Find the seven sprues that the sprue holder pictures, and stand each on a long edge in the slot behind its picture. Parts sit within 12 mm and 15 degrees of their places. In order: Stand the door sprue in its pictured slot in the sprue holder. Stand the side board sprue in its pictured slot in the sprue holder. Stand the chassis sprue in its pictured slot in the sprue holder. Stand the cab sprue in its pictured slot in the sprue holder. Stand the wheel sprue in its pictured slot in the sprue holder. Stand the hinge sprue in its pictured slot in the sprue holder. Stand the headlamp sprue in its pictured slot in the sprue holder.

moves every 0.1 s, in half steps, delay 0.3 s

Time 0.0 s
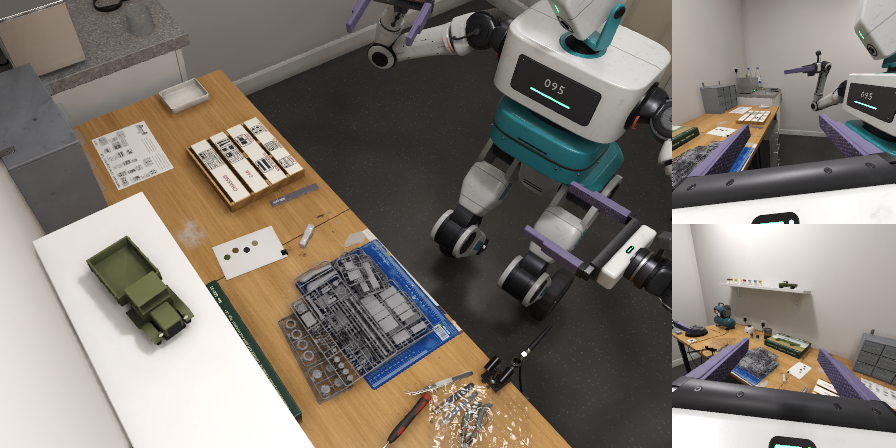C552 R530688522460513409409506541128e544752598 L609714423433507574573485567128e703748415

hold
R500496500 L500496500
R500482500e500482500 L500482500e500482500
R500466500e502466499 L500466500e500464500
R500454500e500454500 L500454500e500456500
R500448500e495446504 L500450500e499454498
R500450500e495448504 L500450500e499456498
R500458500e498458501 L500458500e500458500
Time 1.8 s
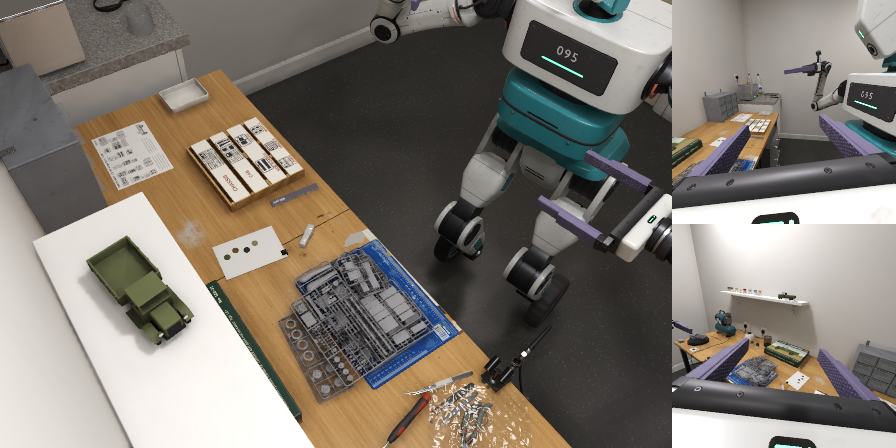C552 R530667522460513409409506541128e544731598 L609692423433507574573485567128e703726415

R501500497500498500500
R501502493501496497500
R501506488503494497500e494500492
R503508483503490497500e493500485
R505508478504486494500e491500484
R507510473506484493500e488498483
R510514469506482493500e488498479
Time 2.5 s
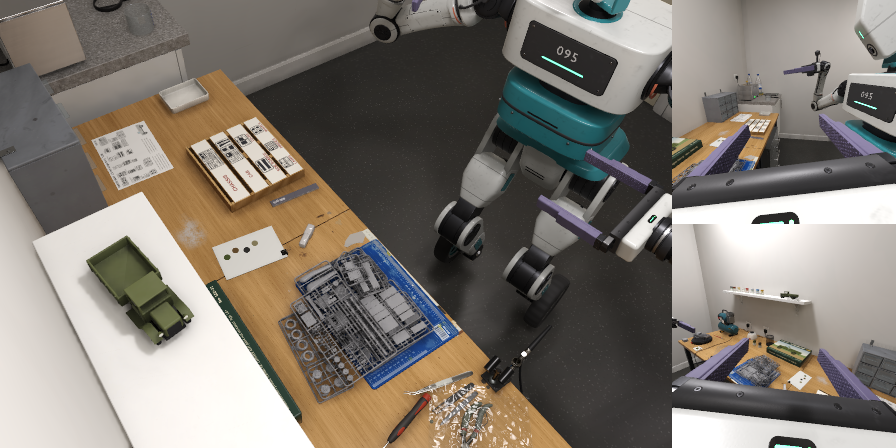C552 R530667521463515408408507539128e543730597 L609692424433507574573485567128e703726415

R512516464506478493500e489498476
R515516460507476492500e488496473
R520518456509474491500e485492472
R522520453511472491500e484492470
R525520449511470491500e483490466
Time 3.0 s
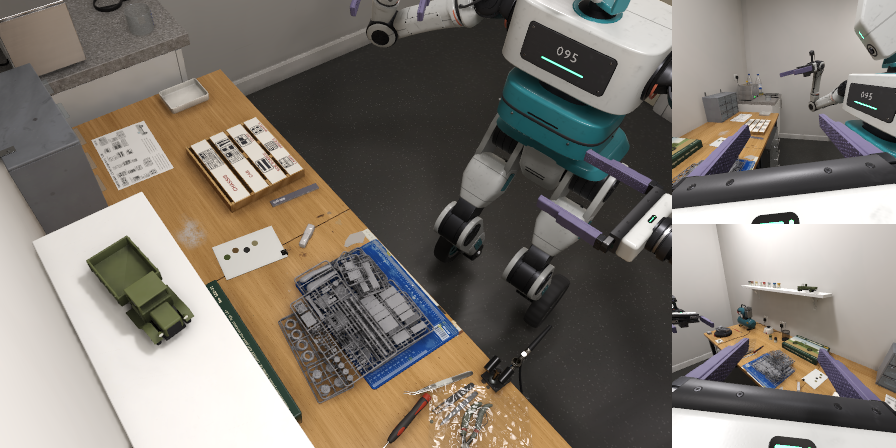C552 R532671513479521404403511523128e540730592 L609692424433507574573485567128e703726415

R531520447511468491500e484490464
R535524447512466492500e483488462
R538524448514466492500e483484462
R540526447516466493500
R542528448517466494500
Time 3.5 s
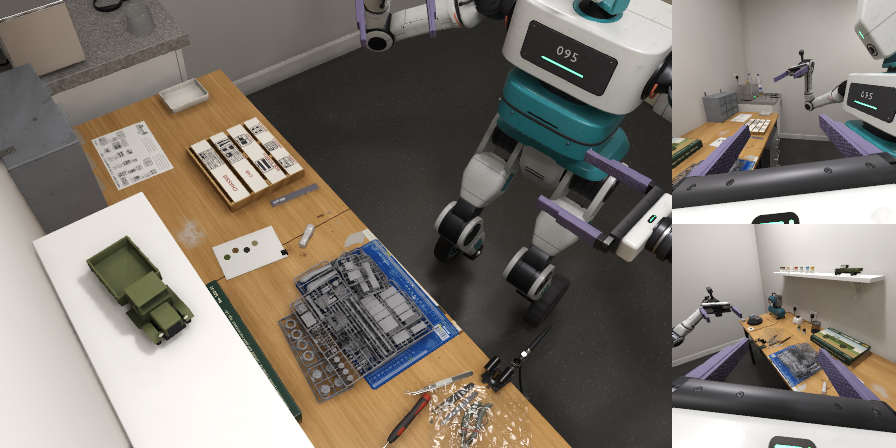C552 R539676499508532405402519498128e536727583 L609692424433507574573484567128e703726415

R544532452517466494500e484478459
R545534453517466494500e485474463
R544534456519468494500e486470460
R543536459520470495500e487468462
R542540461521472497500e488464464
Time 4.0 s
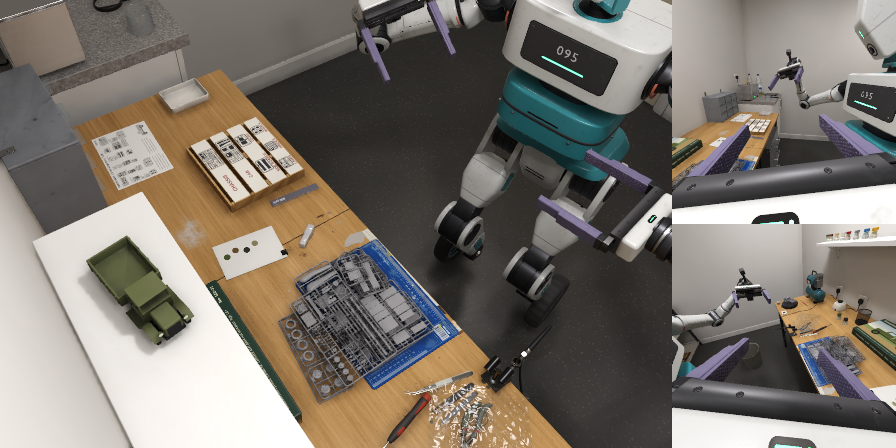C552 R550684485540544420409528469128e531721572 L609692423433507574573485567128e703726415

R535540466522474499500e489462466
R531542471522476499500e490460469
R526544475524480500500e492460468
R521544478522484501500e495462469
R513542481522486501500e497462473
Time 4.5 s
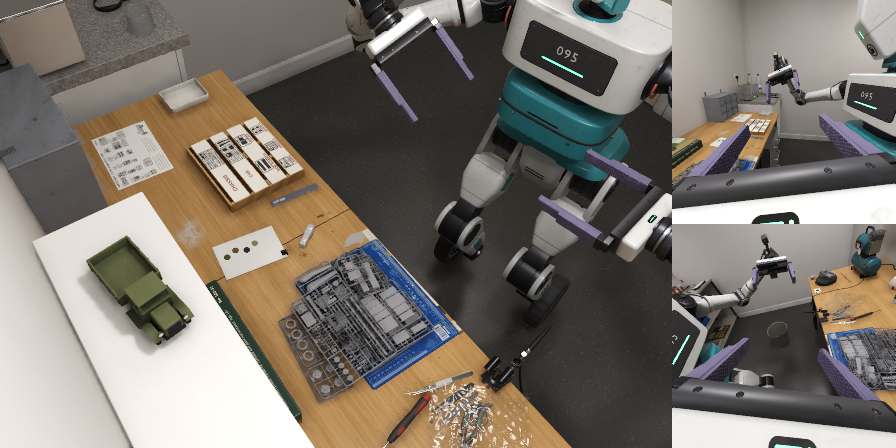C552 R562694474562556445422539451128e527712561 L609692424433507574573485567128e703726415

R507542486521488504500e496456477
R500540489520490504500e497456479
R494538492520494504500e499460483
R490536492520496504500e501460482
R485532496518498505500e502464484
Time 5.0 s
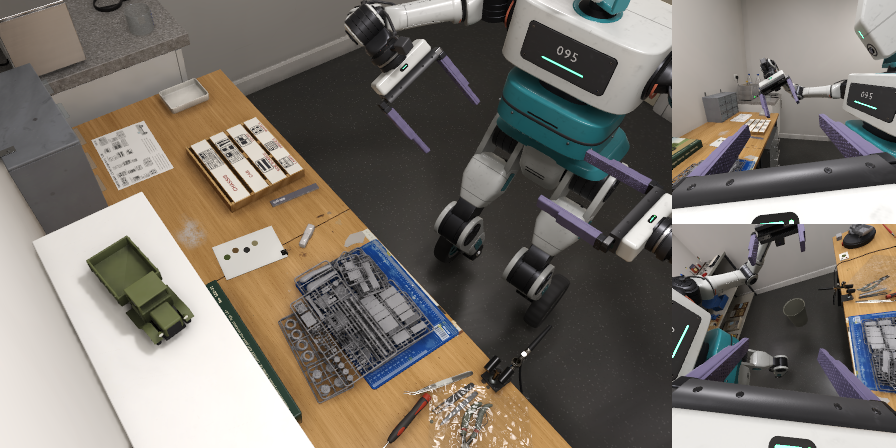C552 R566706468569565469430550449128e526701553 L609692423433507574573484567128e703726415

R481530497514498507500e501468487
R478526499513500505500e502468490 Le500500500
R478522501511502506500e502470495
R477518502510502507500e503472497
R478514501509502505500e504474494
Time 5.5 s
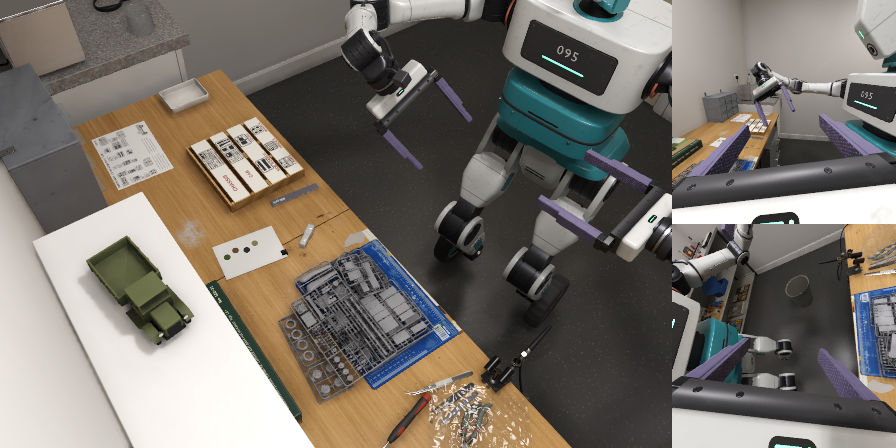C552 R563716466567572484430555454128e526691548 L609692423433507574573485567128e703726415

R478512501509502505500e504480494
R484510503506502504500e502482495
R486508504504502505500e501490497
R489504500503502503500e502492499
R494502501
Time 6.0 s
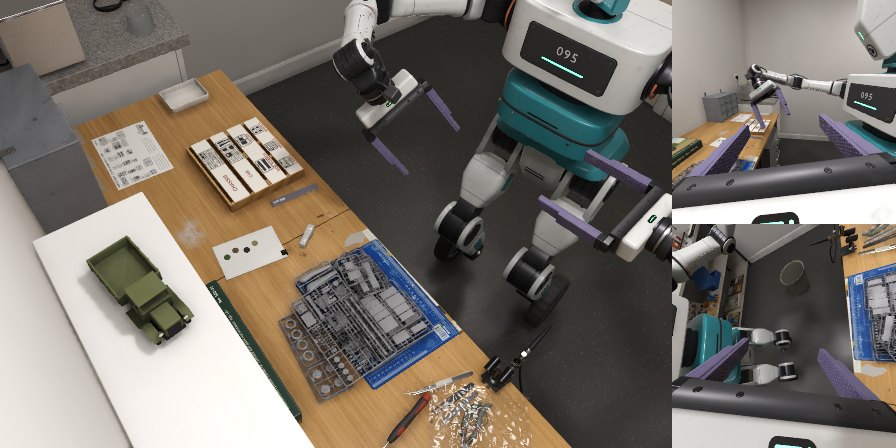C552 R557720467564576490427556461128e527684546 L609692423433507574573484567128e703726415

hold
hold
R500500500
hold
L500500500500500500460
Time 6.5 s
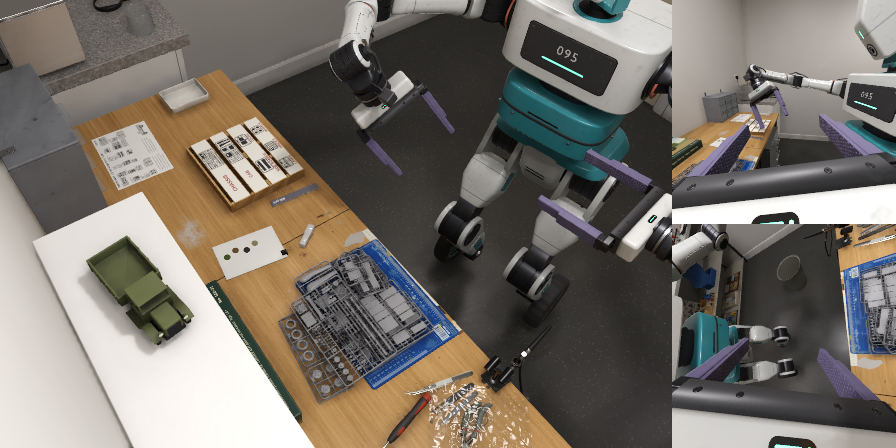C552 R555722467562578492426556463128e527682546 L609692423433507574573485567128e703726415

L495506504497500497460
L489514509493502494460
L480528520486502489500
L471544528479502483500
L463562539471504476460
L455578547463506471475
L450594555457508467500
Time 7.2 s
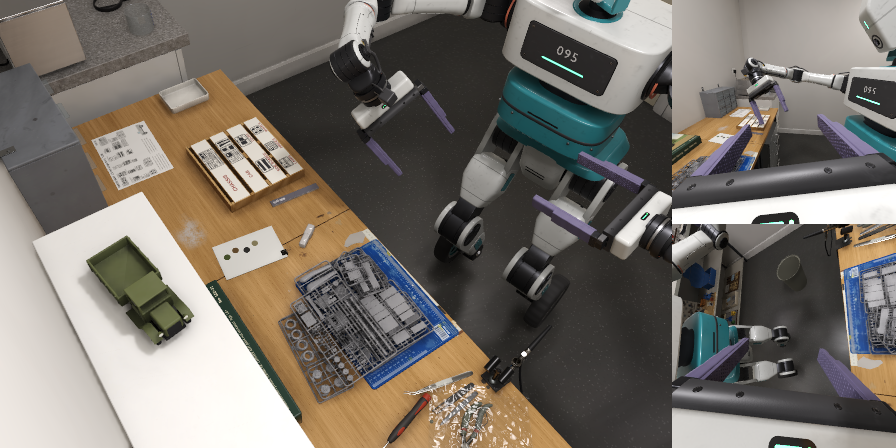C552 R555722467562578492425556463128e527682546 L606695426435514574573485567111e701725414

L449606558450510463500
L453612556448510462500
L458612554447510465500
L466606546449510470500
L473598538454510475500
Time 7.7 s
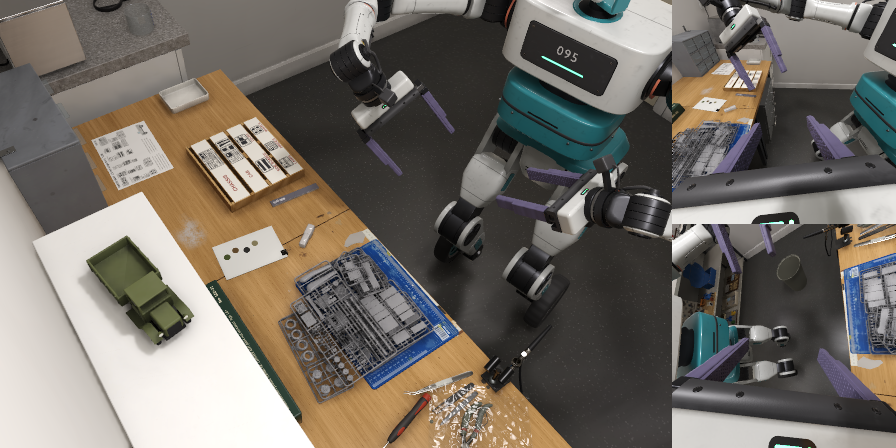C552 R555722467562578492425556463128e527682546 L594718439450557565574488567073e690720411

L482582528462508480500
L488564521471506485500
L491542515479504492500
L495526509487504495500
L499512503
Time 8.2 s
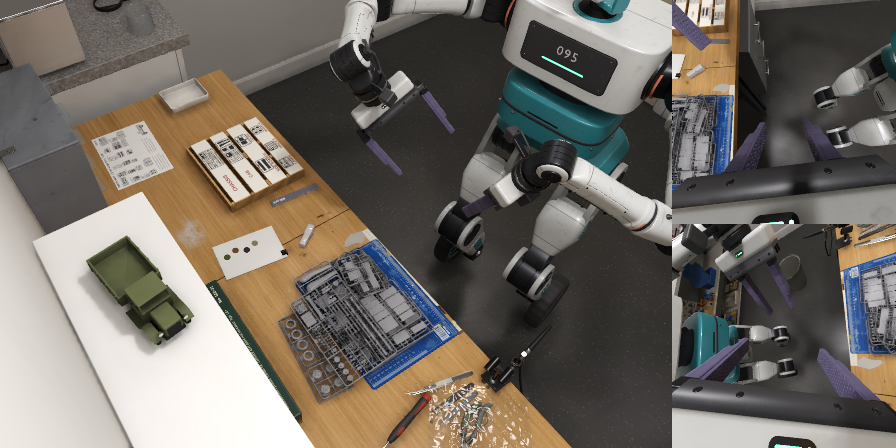C552 R555722467562578492425556463128e527682546 L585746451476590535578497563064e669716412

L498504501
hold
L500500500
hold
B506500496
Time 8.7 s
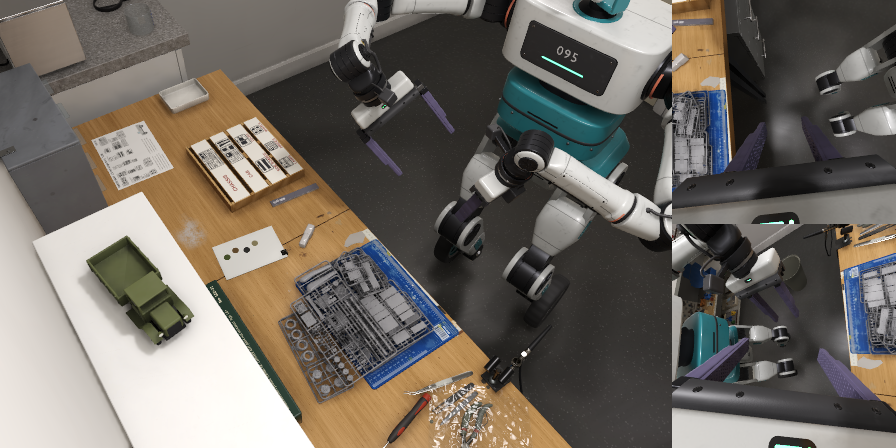C552 R555722467562578492425556463128e527682546 L584753453481595526580500561064e664716414

B517500490
B530500482
B542499474
B551498468
B558498465
L498500501 B562498462
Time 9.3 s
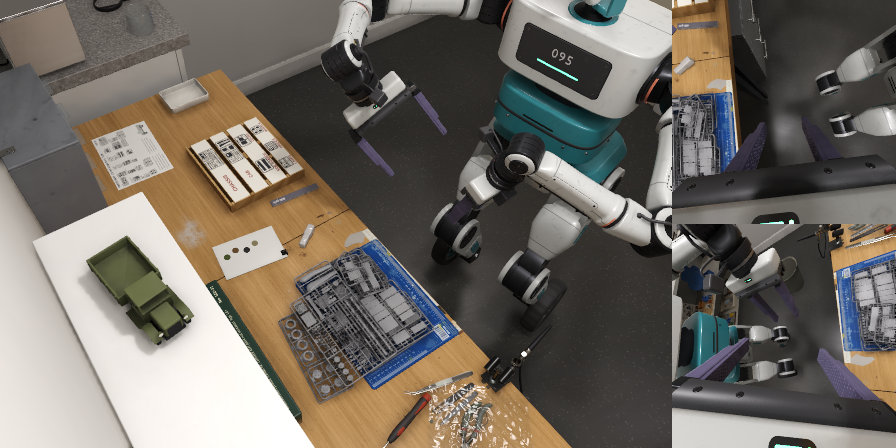C552 R549721465562578490424556466128e523682544 L577753451481595526581500558064e656716409

B563498461
B561498462
R499500503 B556498465
B549498469
B540499475
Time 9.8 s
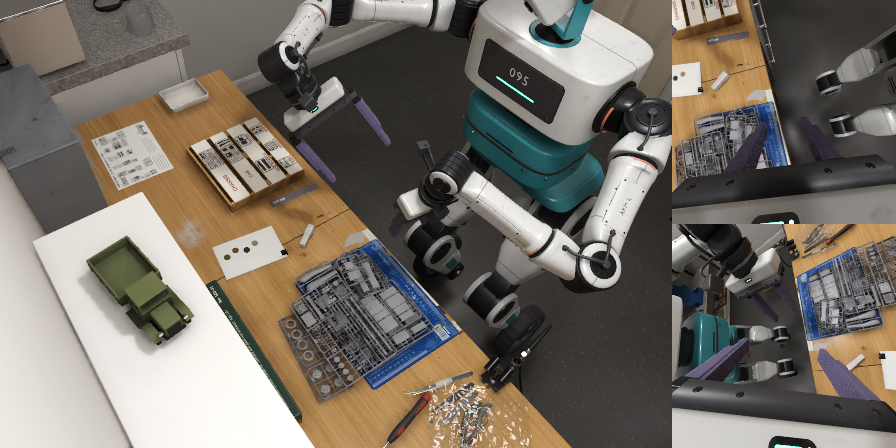C552 R517722459560578481420556476128e503682541 L543753440485595529588500547064e615716388

B530499482
R504498498 B517500490
hold
hold
hold
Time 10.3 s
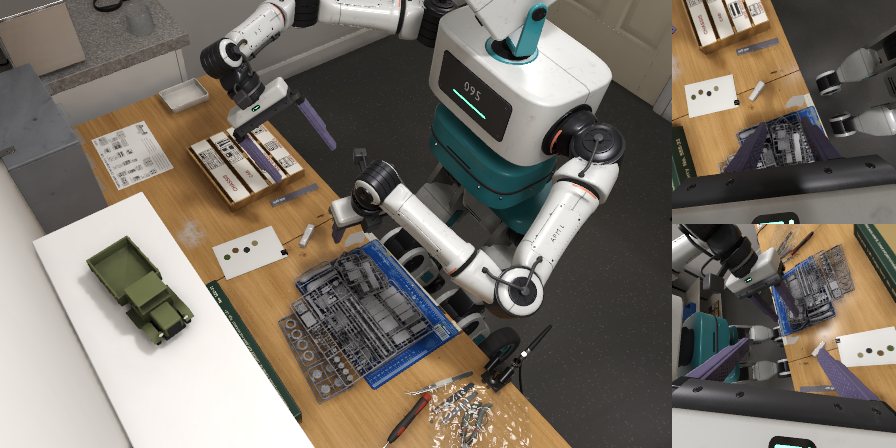C552 R491722457558578475418556485128e486682540 L515753436489595530593499537064e582716376

L499502498
hold
hold
hold
L500510500
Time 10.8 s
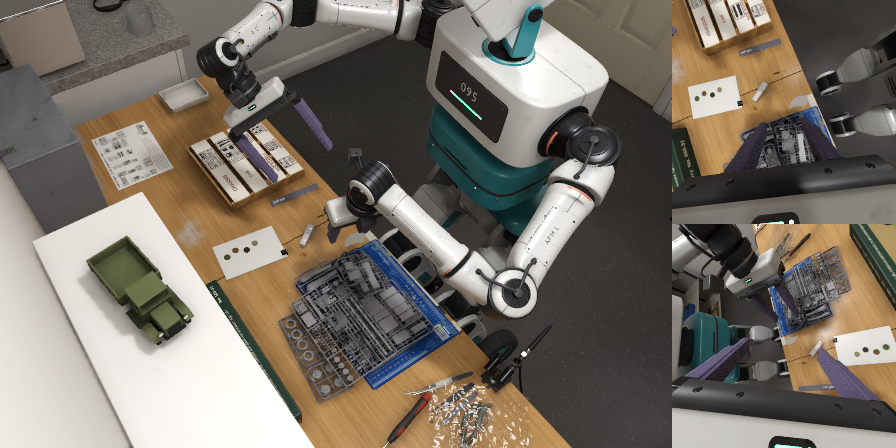C552 R490722457558578475418556485128e485682540 L514753436489595530593500536064e580716376

L501522497
L502540495
L501554493
L502558495
L503554497
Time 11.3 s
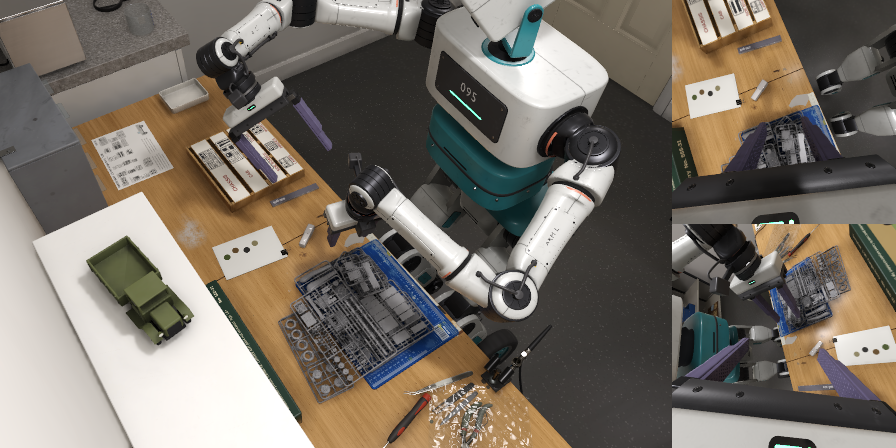C552 R490722457558578475418556485128e485682540 L514756435489595530593500536064e581717376

L501544497
L499532498
L500524500
L500516500
L500508500
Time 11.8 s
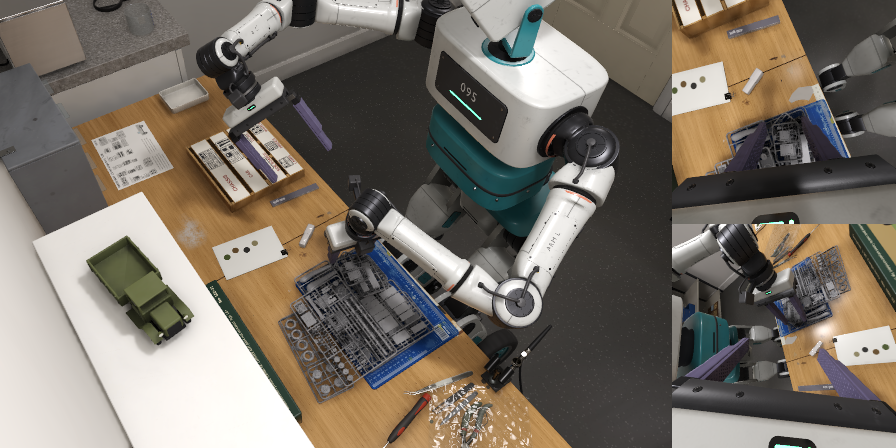C552 R490722457558578475418556485128e485682540 L515770434489595530593500536064e585723376

hold
hold
L500500500500498500485
hold
hold
hold
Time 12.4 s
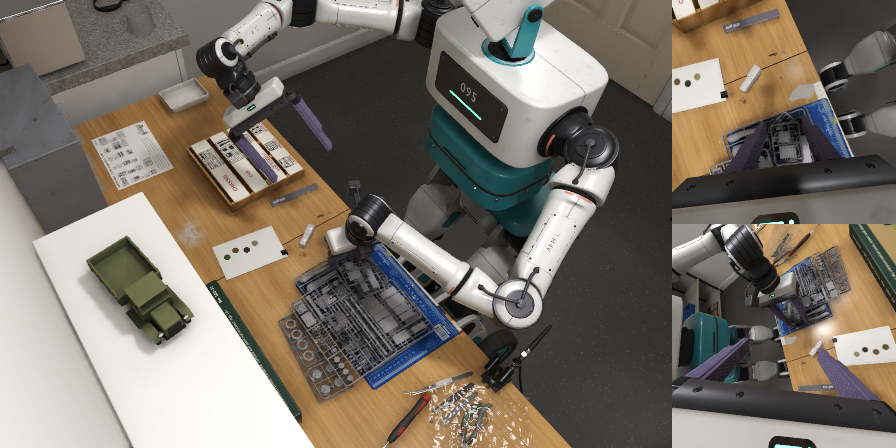C552 R490722457558578475418556485128e485682540 L515773434489595530593500536064e586724376

hold
hold
L500500500500500500493
L500500500500500500504
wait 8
R502502499500500500460
R503504497500500500460 L500498500
R503504497500500500460 L500490500
R504504498 L500478500500502500500
R504504498500500500460 L499458503498502501500
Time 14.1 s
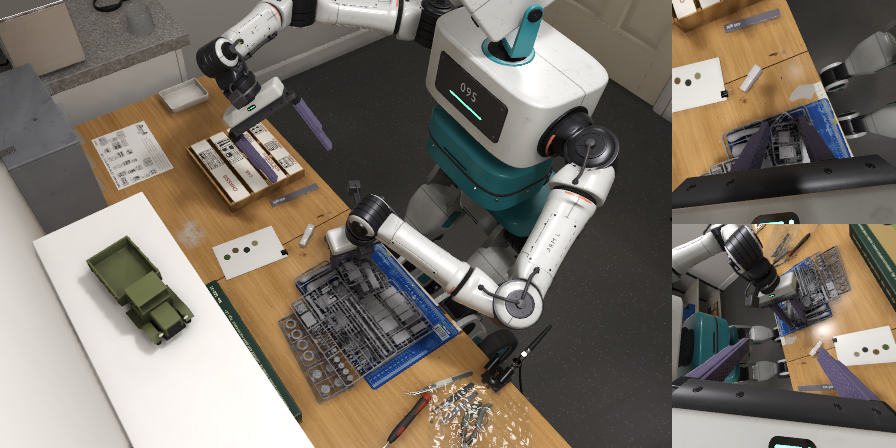C552 R490722456558578475418556485128e485682540 L515773434488595530593500537054e586724376

R503504497499502498460 L497444503495506504500
R505504496499502498460 L495446509491516513500
R505504496500500500461 L492456517485524520500
R506506493502500499500 L490466522479530527500
R507508492 L487472524476536530500
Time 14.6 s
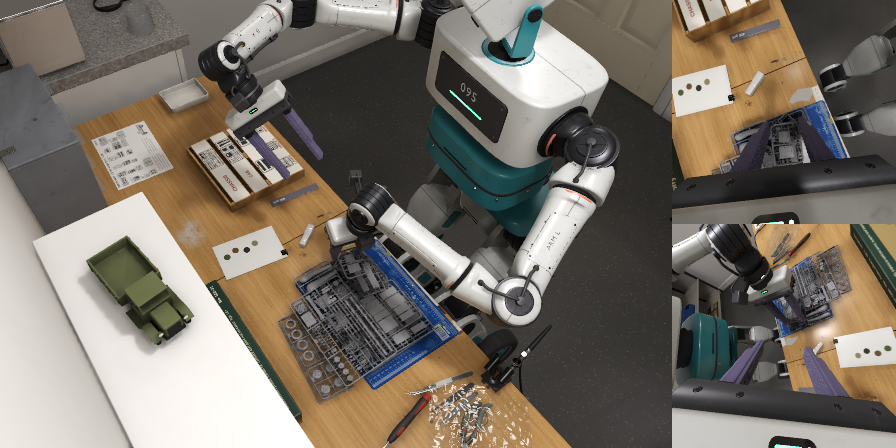C552 R491723456558577474419556486064e485682540 L515765434487595529594502535054e584720375

R508508494 L486472526477538532500
R508508494499500498500 L486470526477536532500
R507510492 L486470526477536532500
R509510491499502498500 L488470527477536532500
R508508494 L486470528477536532500
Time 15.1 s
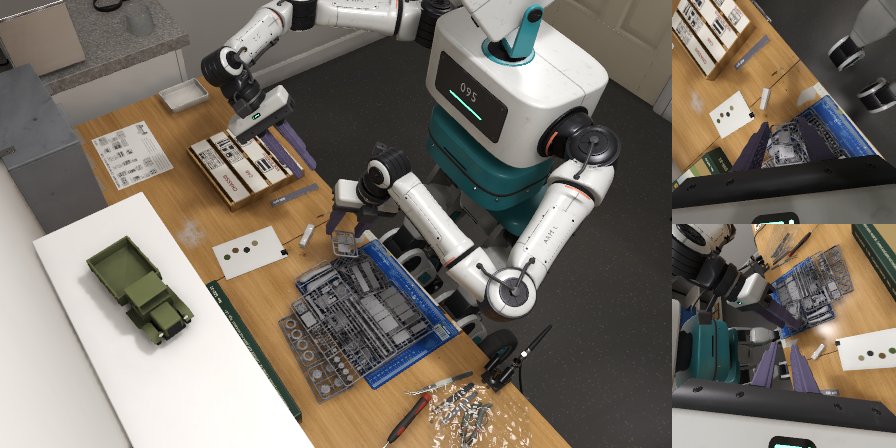C552 R493725454558577475419557486025e485683539 L512755440470594517595530504054e580715376

R505506496 L486470528477536532500
R503504497 L488470527479534531500
R505504496 L491474524479530527500
L491478519484524523500
R503504497 L492482517488520517500
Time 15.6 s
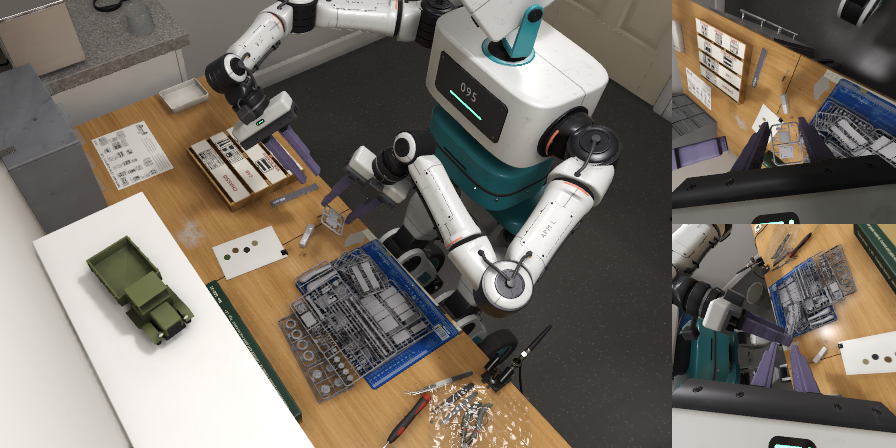C552 R495727452559576474420558487025e485685538 L508747447446584511576554464054e578711376

R503504497 L496488511492514510500
R504504498 L498494505496508506500
R502502499 L499498503
L499500503499500503500
hold
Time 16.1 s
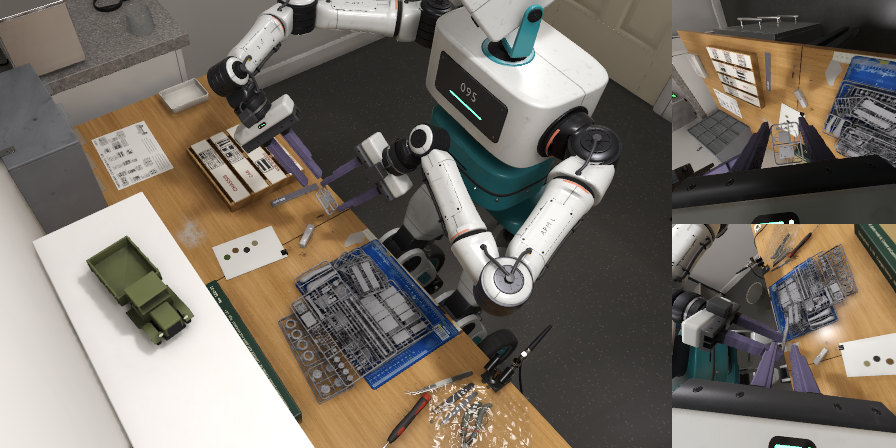C552 R496728451559576474420558487025e485685538 L506741452434574513555560441054e577708375

L500500500500500500500
hold
hold
R506506495502500499500
R512512488
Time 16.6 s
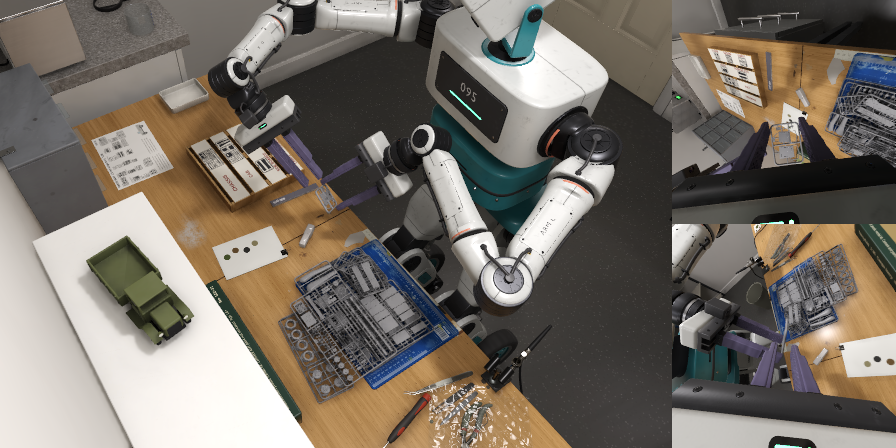C552 R496728451559576474420558487025e485685538 L506741453432573513553560440054e577709375

R516518482
R520520480
R518518481
R513514485500500500476
hold
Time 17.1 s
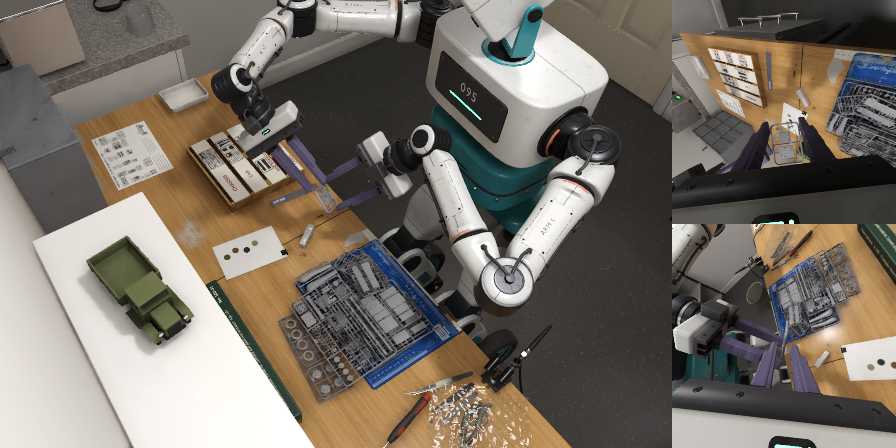C552 R498730449559576475420558487025e485686536 L506741453433573513553560440054e577709375

hold
hold
R500500500
hold
L500500500500500500513
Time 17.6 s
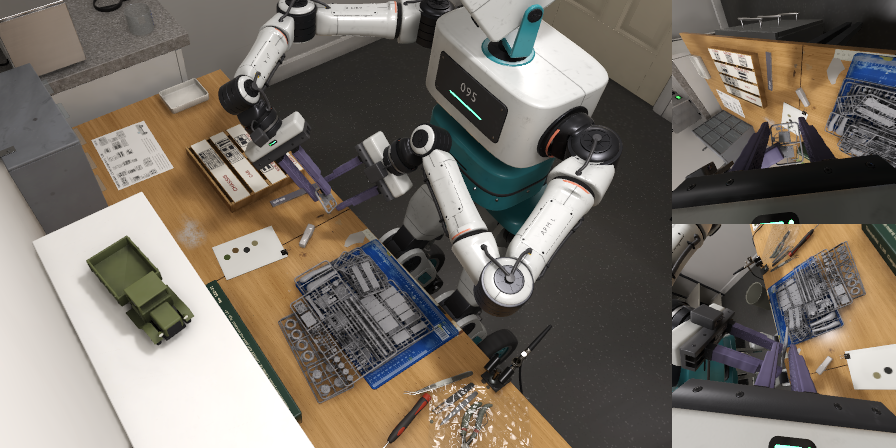C552 R501733446559576475420558487008e485687534 L506741453433573514553560440054e577709375

hold
hold
hold
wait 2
L502500499
R495506502 L508492499
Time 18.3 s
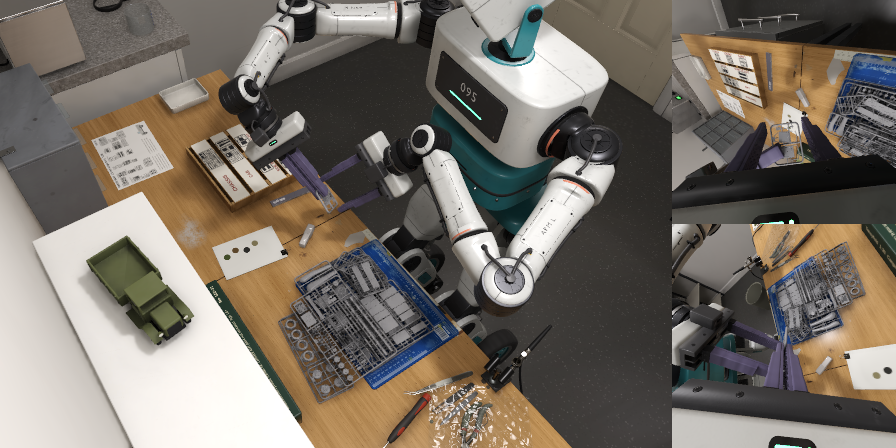C552 R501733446559576475420558487003e485687534 L506740453433573514553560440067e577708375

R491510504501500502500 L515484495500498500532
R485512511502498504500 L522478490504490500500
R480512518502496505500 L526480484510480498500
R475514527504494509500 L520492480516470497500
R470516536508492512500 L510506478521460497500
R465518549511488515500 L506514475524452496500
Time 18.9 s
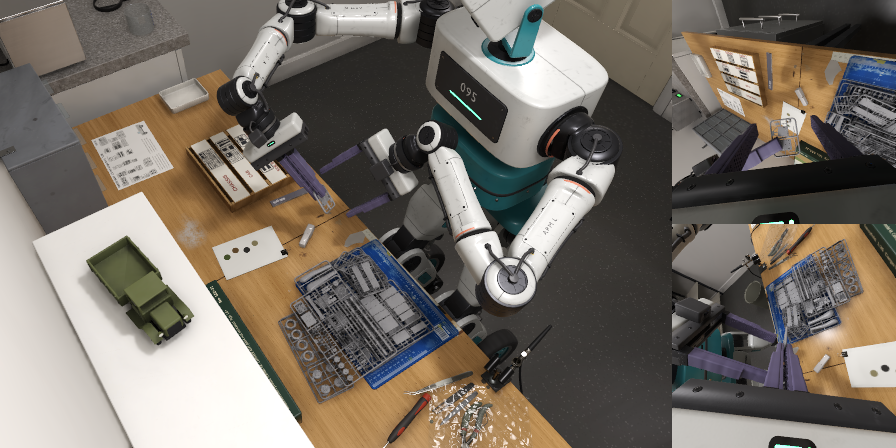C552 R499735447559577475419557487003e485688534 L509737452432572513555561443099e578707374

R457518561513484518500 L508518474526448495500e493536519
R453518567514482522500 L507518473527448497500e498532514
R453518567514482522500 L508516474527448497500e495502504
R453518567514482522500 L510516474527448497500e492472497
R451518571515482524500 L508516474527448497500e493460490
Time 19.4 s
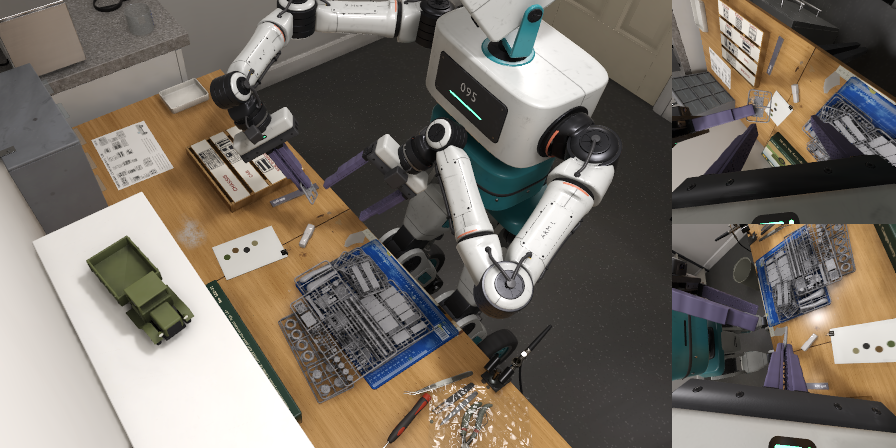C552 R490740459551585487414548483003e485686537 L512739445432574501572566481099e578713376

R451518571515482524500 L509518472526448495500e494460492
R450516569514482522500 L510516474526448495500e495468494
R450516569514482522500 L510518474529448496500e500480496
R450516569515482524500 L511518475529448496500e500478496
R450516569515482524500 L511516475527448497500e502488495
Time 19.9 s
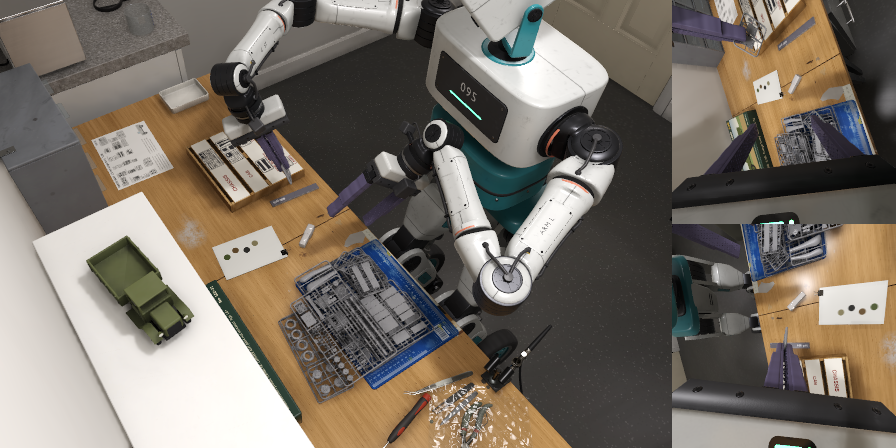C552 R477745478531595506409532473003e485682543 L515743438438577488571562534099e576708376

R450516569514482522500 L511518475526448495500e504488494
R449514567514482522500 L512518477526448495500e506496493
R449514567514482522500 L512516477527448497500
R451514566514484522500e509494533 L512518477527448497500e514510492
R453514565514484522500 L512518477527448497500e515498489
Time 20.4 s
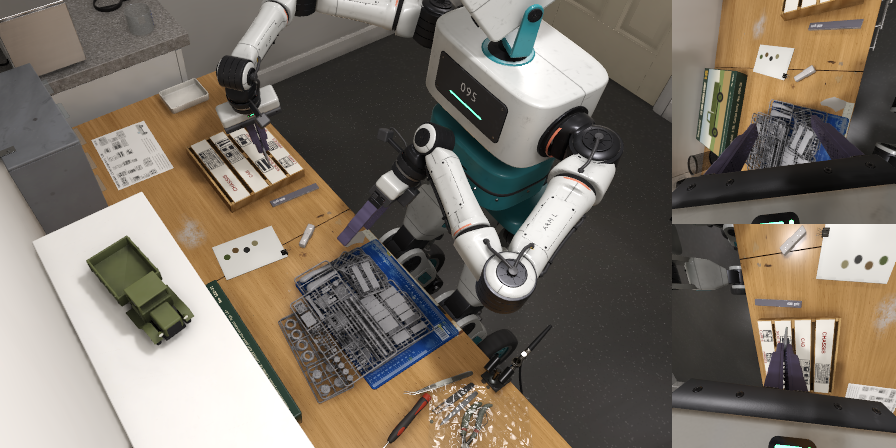C552 R463749497508597522410517461003e486681551 L518748431449584481544544578099e577703374

R453512561514484522500 L510518478527448497500e518506487
R457514556514484520500 L511518480526448495500
R467522543509488516500 L511518482526452495500
R478530530506494508500 L510520482523456496500
R488528517504496505500 L507532486519464498500
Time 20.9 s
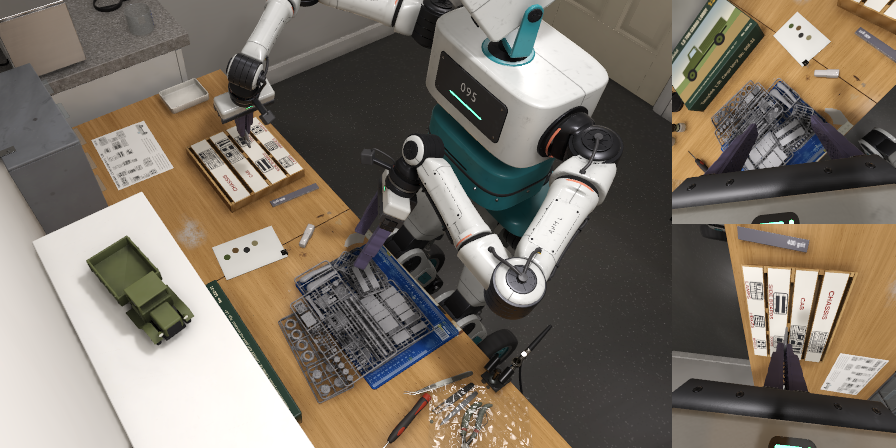C552 R450753515484592535415504448003e489680560 L521753425462591482500520598099e581705372

R492524510502496505500 L506540489514472498500
R496520506 L504536494508484499500
R497514503 L501526497
R498508501 L500516500500498500500
R500504500
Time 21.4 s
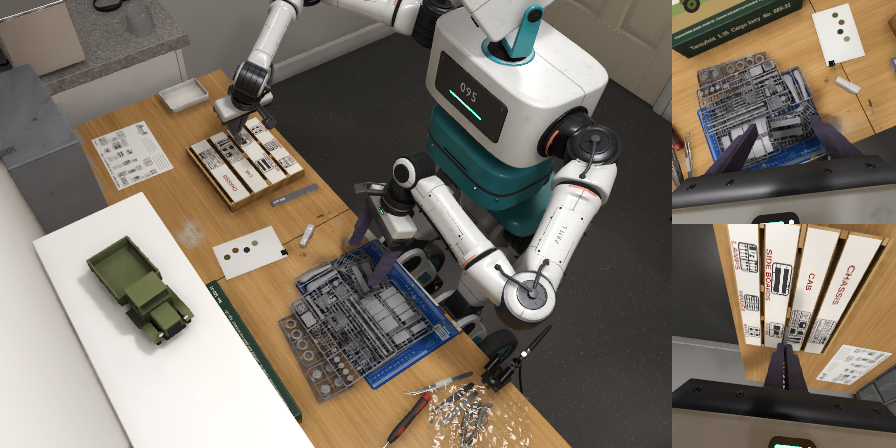C552 R444760522473588538419500442003e490683564 L523761421471595488464501593099e586712370

hold
hold
hold
hold
hold
R501502497 L500506500
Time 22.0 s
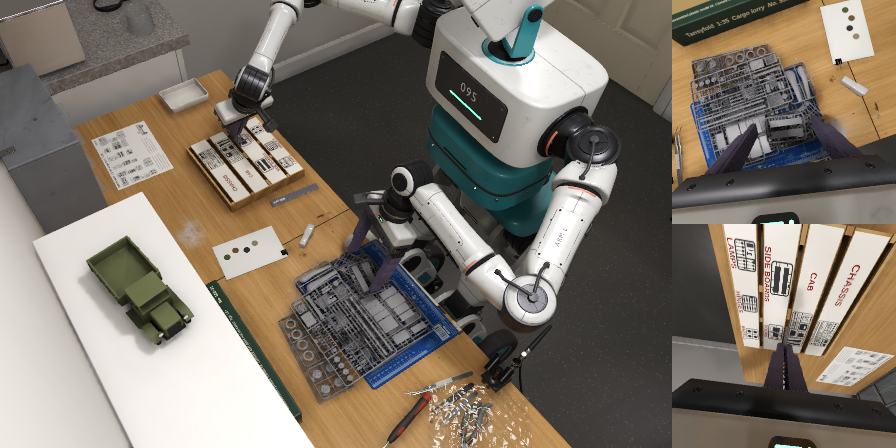C552 R444762523472588538419500442003e490684565 L523765421472595488461500592099e587714370

R501506497 L500510500
R501508497502500499500 L500514500499502498500
R501508497 L500516500498502496500
R501510497 L500522500500500496500
R502514499 L500524500500500496500
R502514499 L500518500498500496500
R500512500 L499514503
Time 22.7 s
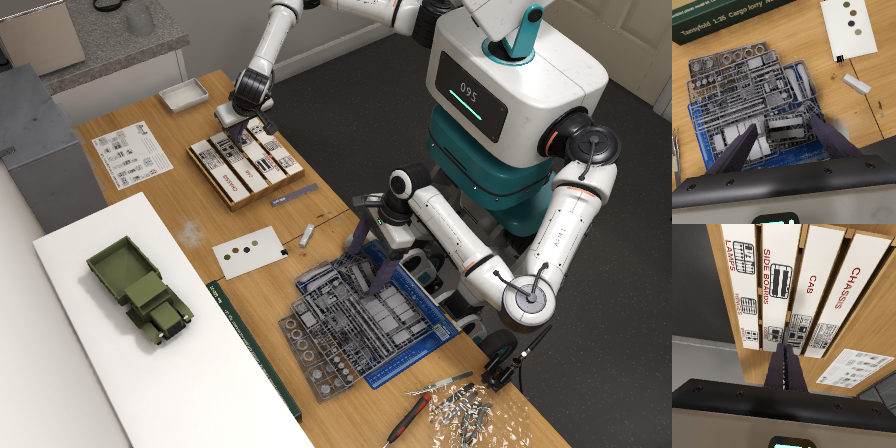C552 R444763522473588539419500442003e489684563 L523767421473596488462501592099e587715371

R503506497 L501512502
R504504494499500498500 L500510500500502500500
R502506495493500494500 L500510500
R500510500488500492500 L500508500499500498485
R499512503488500492500 L502504499
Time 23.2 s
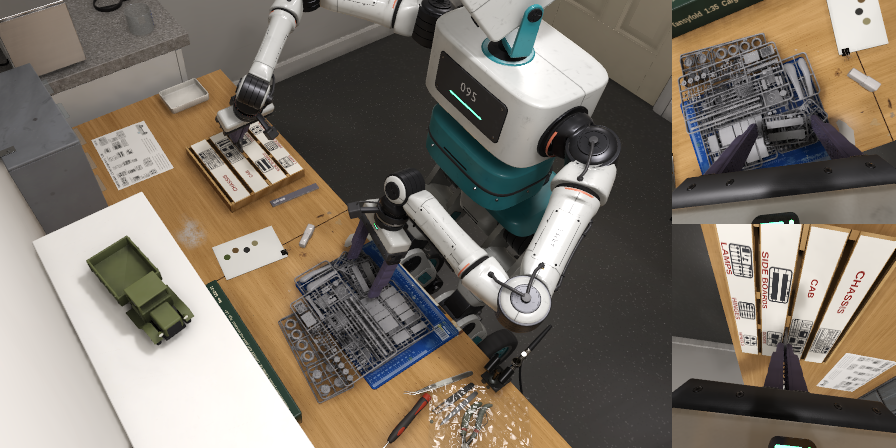C552 R444766522473588539419500442003e489685563 L523772421476596487461503592099e587717372

R497510503490500492500
hold
L500500500500500500493
R500500500
hold
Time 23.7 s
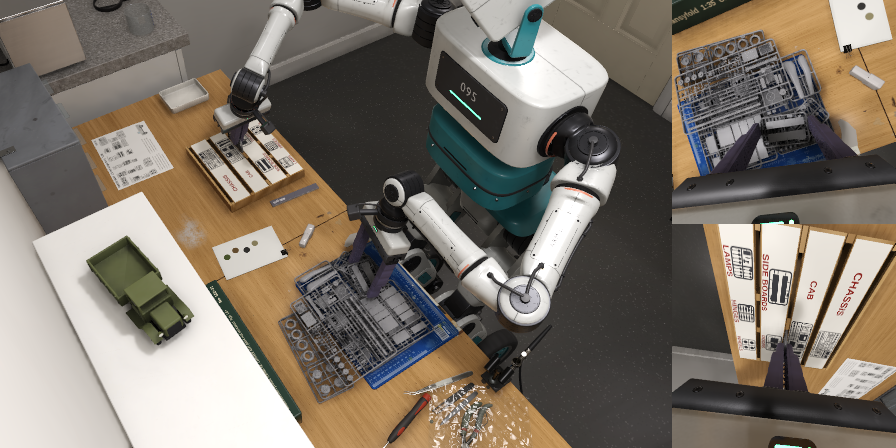C552 R444769522478592531419501442003e490686566 L523774421476596487462503592088e587717372

hold
hold
R500500500500500500521
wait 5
R500494500 L500494500
R500484500 L500484500
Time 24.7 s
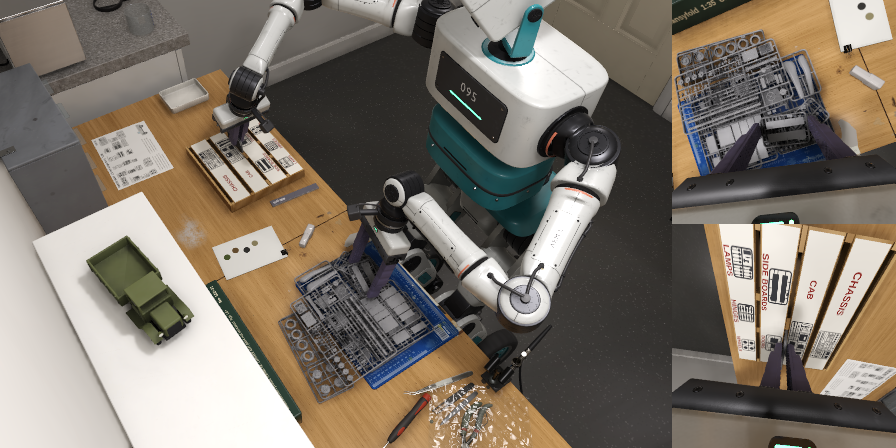C552 R444769522479593531419501442020e490687566 L523774421476596487462503592088e587717372

R504464494499502498500 L498464501499502503500
R511446486498506495500 L496442502500506504500
R526442460493512484500 L487436501495516509500
R548454426489522470500 L478446505490530516500
R563464401486530460500e480484421 L471456509486540522500
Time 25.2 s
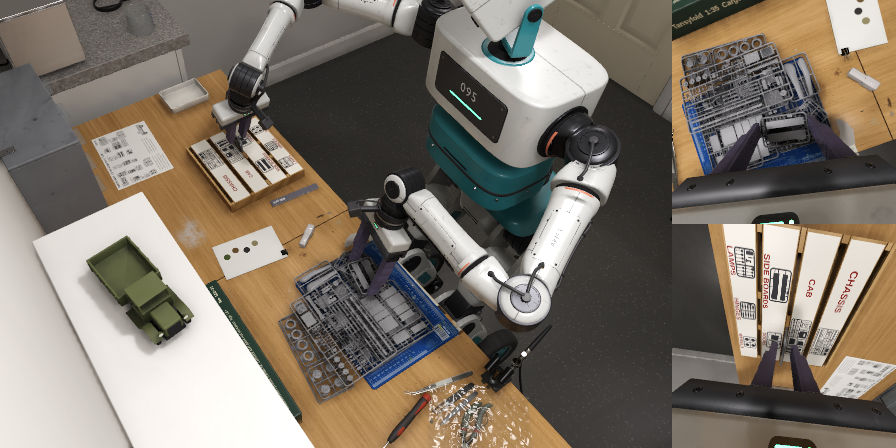C552 R444765521479593531418501442024e490685567 L523770421475596487463503593088e586716372

R569466390485534456500 L467460509486546526500
R572462386485534456500 L466460511485548529500e526478480
R573462386484534455500 L466458513485548529500
R571460385484536455500 L466458513484548527500
R568460384483536457500 L466458513484548527500
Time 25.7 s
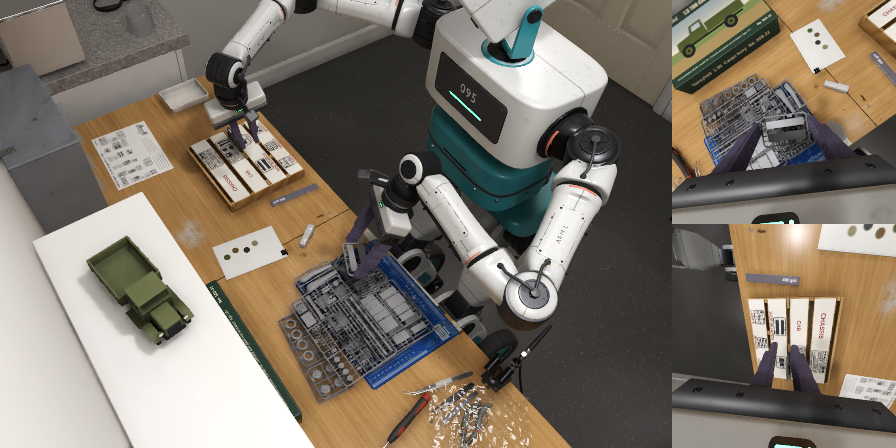C552 R457752501512597521410520460024e486681552 L517756422456589488490509599088e587709369

R567458382483534457500 L469460514484548527500
R567456382482534455500 L473462514486546526500
R565456385483534457500 L477466513488540523500
R562458389484534459500 L481472511491532519500
R558468399486528465500 L486480508493524514500
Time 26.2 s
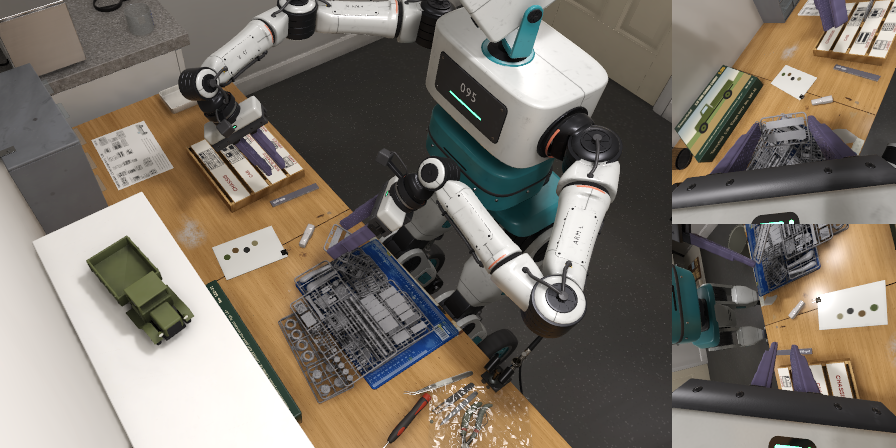C552 R477741469554584496417553484024e485685532 L508744426432573501530527591088e596705364

R552486415490520474500 L492488506495514509500
R540500438493512485500 L495494502498508505500
R527506463495506494500 L498498501
R516506482
hold
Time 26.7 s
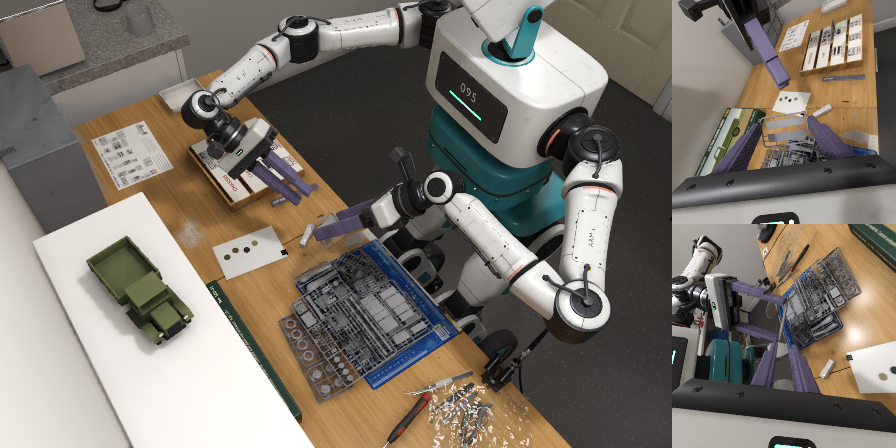C552 R493732440575559469437578496024e486693522 L503737429423562515548541578088e603704361

hold
hold
R504504494e501494497
R512510488503500501500
R520514480
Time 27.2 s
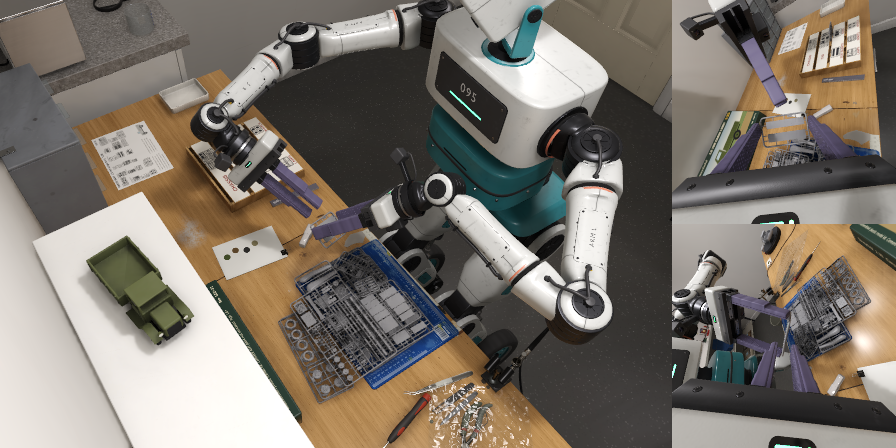C552 R497733435576556466439579496024e487695521 L503737429423562516549541577088e604704361

R522518477503500501500
R518516481
R514510487501502502476
R507504492
R501502497500500500500
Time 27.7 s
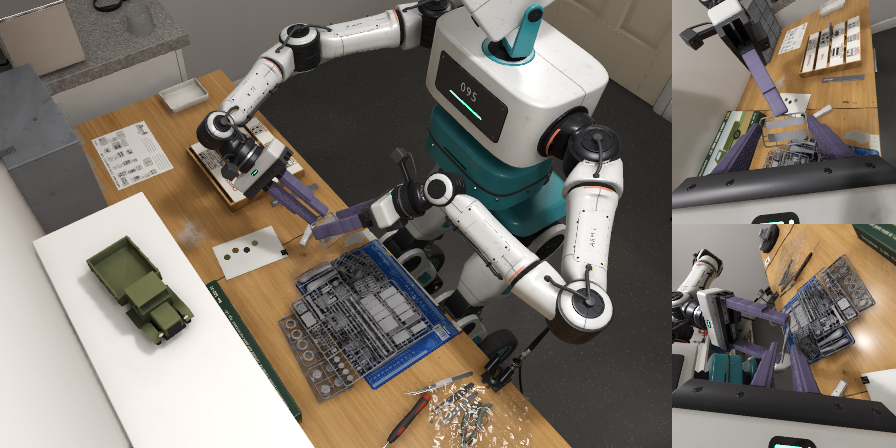C552 R501736431575557467439579497024e487695519 L503737429423562516549541577088e604704361

hold
hold
hold
L500500500500500500514
hold
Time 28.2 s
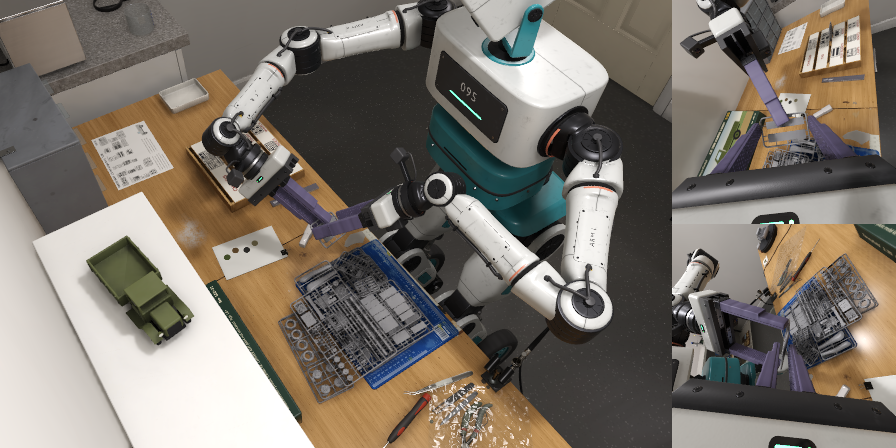C552 R503737429575557467439579498005e488696518 L503737429423562516549541577088e604704361

hold
hold
hold
hold
L502498499
R495504502 L508494499
